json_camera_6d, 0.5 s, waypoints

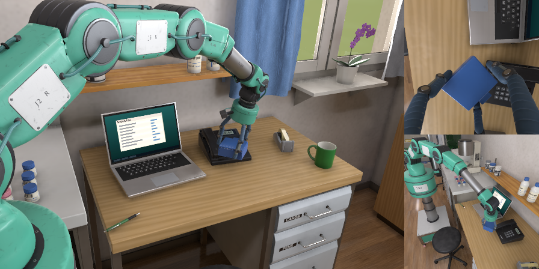R 119 53 1433, -23 83 51, -90 -38 21, 98. Camera 799, 3 -90 -44
{"arm": {"position": [0.119, 0.053, 1.433], "rotation": [-0.367, 0.410, -0.835, -0.901, -0.379, 0.210], "gripper": 0.098}}

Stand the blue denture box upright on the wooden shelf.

{"arm": {"position": [0.045, -0.061, 1.394], "rotation": [-0.841, 0.215, -0.496, -0.519, -0.577, 0.630], "gripper": 0.096}}
